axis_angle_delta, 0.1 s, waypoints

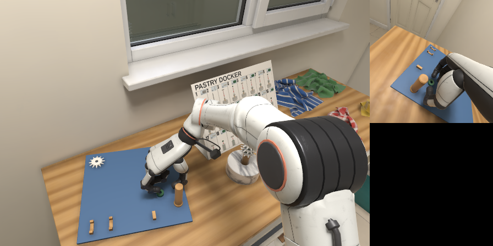R 613 71 40, -10 0 -99, 3 100 0, 19, tips 24 38 155, 24 95 156, 8 62 105, -14 57 94, -30 56 84. Base. Camera 165 193 725, 71 -28 -65, -33 -94 4

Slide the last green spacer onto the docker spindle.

position: 0.0 0.0 0.0; gripper: 2.0; thumb: 0.0 0.0 0.0; index: -0.1 -0.1 0.1; middle: 0.1 0.0 0.0; ring: 0.0 -0.1 0.0; little: 0.0 0.0 0.0
base: 0.0 0.1 0.0
